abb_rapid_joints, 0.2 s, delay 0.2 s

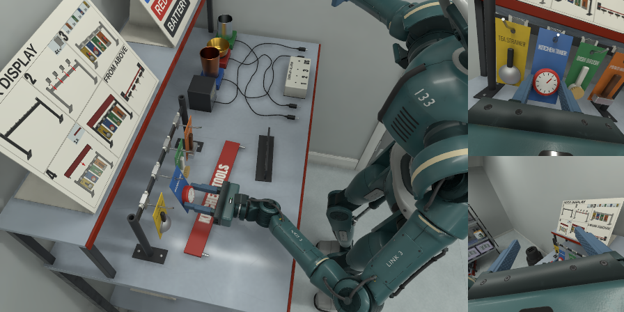R joints 83 50 -28 136 -105 63 42, 368 -78 570, 64 76 -7, 76 -64 0, 110. L joints 29 34 -61 89 -64 -46 -69, 603 172 100, 100 -6 6, -6 -100 1, 49. Torso joints 476. Base. Camera 419 626 954, 9 -57 -81, -99 -16 0
T_ROB_R: MoveAbsJ [82.9,49.6,-28.4,135.8,-104.9,63.2,41.8], vmax, fine, tool0;
T_ROB_R: g_MoveTo 110.0;
T_ROB_L: MoveAbsJ [29.2,34.0,-61.3,89.2,-64.0,-46.3,-69.5], vmax, fine, tool0;
T_ROB_L: g_MoveTo 48.9;
Set_torso [476.2];
Set_base [0.0,0.0,0.0];

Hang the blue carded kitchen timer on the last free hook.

T_ROB_L: MoveAbsJ [30.2,32.5,-61.4,85.8,-66.8,-45.6,-66.9], vmax, fine, tool0;
T_ROB_L: g_MoveTo 43.0;
